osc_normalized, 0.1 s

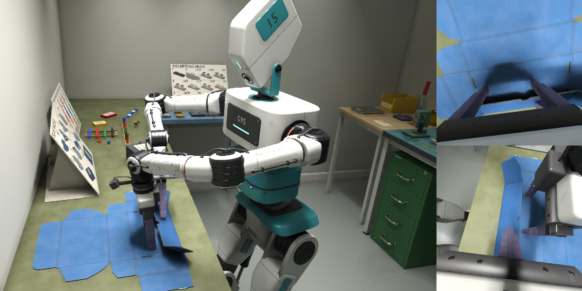R 402 -44 859, 9 43 -90, 98 -22 0, 0. L 472 20 836, -10 2 -99, -22 -98 0, 119. Base. Camera 819 1014 1564, -47 -80 -36, -87 48 6

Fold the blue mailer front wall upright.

[0.000, 0.000, 0.000, 0.000, 0.000, 0.000, 0.99, 0.000, 0.000, 0.000, 0.000, 0.000, 0.000, -0.87, 0.000, 0.000, 0.000]
